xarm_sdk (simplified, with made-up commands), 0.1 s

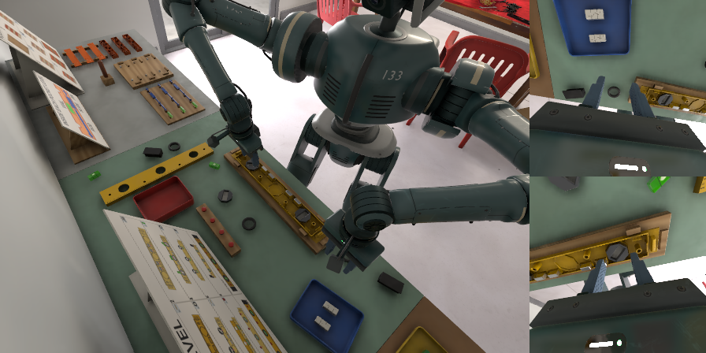R 276 -220 69, -22 8 -97, -36 -93 0, 45. L 458 136 113, 0 -1 -100, -34 -94 1, 45. Base. Camera 776 105 707, -56 -30 -77, -52 85 5
right.set_servo_cartesian([275.6, -220.3, 68.9, 179.9, 13.3, -20.9])
right.set_gripper_position(346)
left.set_servo_cartesian([458.3, 136.0, 113.3, 179.6, 0.0, -19.7])
left.set_gripper_position(347)
base.move(0.0, 0.0, 0.0)

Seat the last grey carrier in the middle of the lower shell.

right.set_servo_cartesian([303.6, -222.4, 81.6, 178.1, 10.3, -30.8])
right.set_gripper_position(393)
left.set_servo_cartesian([458.5, 136.2, 112.9, 179.6, 0.0, -19.7])
base.move(-0.1, 0.1, 0.0)
